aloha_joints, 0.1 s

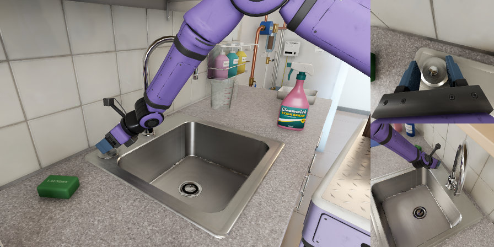R joints 63 56 -10 88 -46 -23 -137, 558 -834 953, 46 -64 -62, -82 -57 -2, 52. Camera 821 -221 1298, -65 -64 -40, -71 71 1
[1.096, 0.977, -0.178, 1.540, -0.807, -0.401, -2.392, 0.55]

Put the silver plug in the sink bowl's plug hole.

[1.091, 0.993, -0.185, 1.528, -0.797, -0.406, -2.395, 0.55]
